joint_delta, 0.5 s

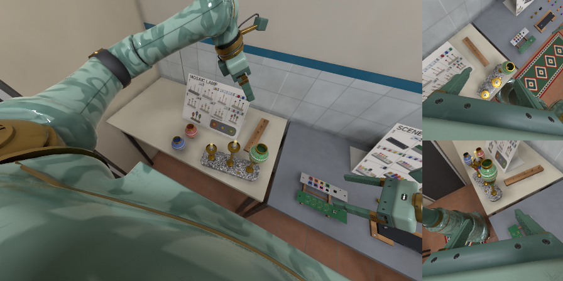R joints 55 81 -76 118 124 -49 136, 364 -264 328, 19 65 -73, 96 -27 0, 95. L joints 75 41 -60 106 112 -100 -145, 485 119 480, 27 -41 -87, -84 -55 0, 96. Torso joints 530. Base. Head 28 56. Camera 83 33 756, 49 26 -83, 47 -88 0

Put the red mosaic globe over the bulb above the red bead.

R500500500500499500501500 L364606500531343599529512 B500500500
